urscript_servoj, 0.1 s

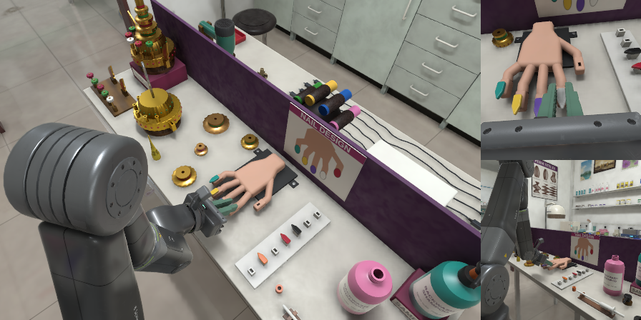R joints -21 36 128 -136 43 -13, 509 109 60, 80 -20 -57, -25 -97 0, 12. Torso joints 336. Base. Camera 216 -161 792, 47 37 -80, 59 -81 -3
servoj([-0.3619, 0.6294, 2.2305, -2.3808, 0.7499, -0.2288])
rq_move(226)
set_torso([0.336])
set_base([0.000, 0.000, 0.0000])

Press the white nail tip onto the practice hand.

servoj([-0.3500, 0.6656, 2.2221, -2.4094, 0.7580, -0.2026])
rq_move(254)
